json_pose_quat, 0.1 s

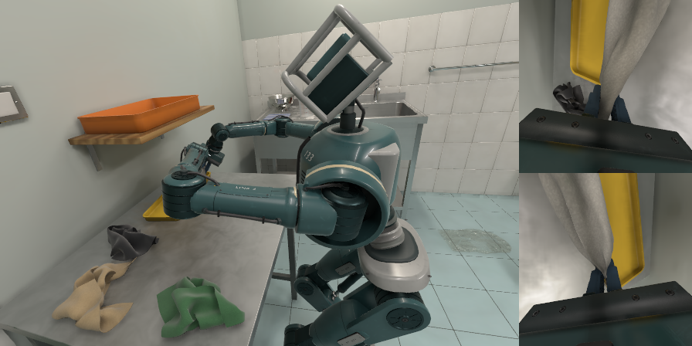R 616 -216 903, 53 6 -85, 84 8 53, 6. L 590 19 902, 53 6 -85, -84 -9 -53, 18. Base. Camera 64 645 1330, 29 -86 -42, -96 -27 -10
{"right": {"position": [0.616, -0.216, 0.903], "rotation": [0.184, 0.646, 0.711, 0.209], "gripper": 0.006}, "left": {"position": [0.590, 0.019, 0.902], "rotation": [0.207, -0.714, 0.644, -0.183], "gripper": 0.018}, "base": [0.000, 0.000, 0.000]}

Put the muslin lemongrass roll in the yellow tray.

{"right": {"position": [0.643, -0.234, 0.903], "rotation": [0.195, 0.635, 0.712, 0.228], "gripper": 0.007}, "left": {"position": [0.614, 0.001, 0.901], "rotation": [0.223, -0.715, 0.632, -0.198], "gripper": 0.010}}
